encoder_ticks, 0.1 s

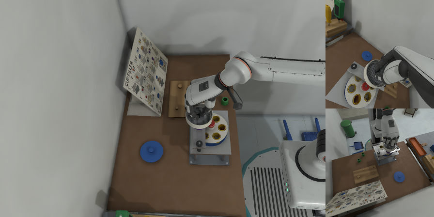R joints 16 -7 107 -3 54 -37, 574 -99 285, -3 -3 -100, 100 1 -3, 0, tips 21 57 176, 35 82 178, 9 74 177, -14 61 79, -31 59 72. Torso joints 376. Base. Camera 596 445 1173, 13 -53 -84, -99 -8 -10
2233,1966,3265,2012,2666,1623,0,21,57,176,35,82,178,9,74,177,-14,61,79,-31,59,72,376,0,0,2048

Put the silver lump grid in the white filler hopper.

2233,1966,3266,2013,2665,1623,3,21,55,176,35,84,178,9,76,177,-14,61,79,-31,59,73,376,0,0,2048
